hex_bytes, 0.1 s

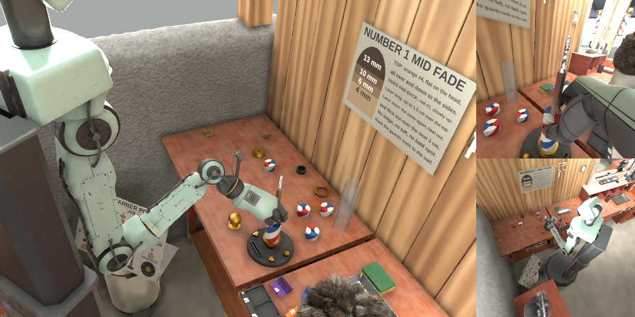R 158 907 820, 43 86 26, 74 -18 -65, 26, tips 20 25 149, 20 85 150, 8 54 76, -13 52 68. Base. Camera 1836, 3 64 77, 100 -5 0

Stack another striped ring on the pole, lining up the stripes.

7EC7F8824800800800E87800800800800800800800800800800800800800800800
